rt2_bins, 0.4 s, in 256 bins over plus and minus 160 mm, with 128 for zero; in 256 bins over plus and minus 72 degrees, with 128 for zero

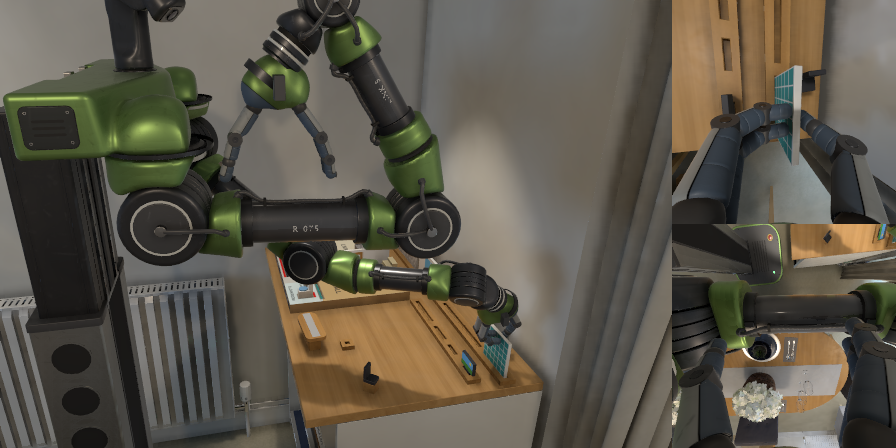R 243 -241 1440, 0 0 -100, 100 0 0, 126, tips 0 -75 146, 12 74 147, -12 74 147. L 765 -39 942, 25 30 -92, 97 -8 23, 3, tips 0 20 146, 12 0 137, -12 0 137. Base. Camera 164 -938 1636, 21 90 -37, 97 -22 1

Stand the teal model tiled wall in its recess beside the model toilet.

0 128 128 128 128 128 128 0 128 128 128 128 128 128 128 128 128 128 128 137 128 128 128 255 128 122 126 128 131 126 128 131 126 128 128 128
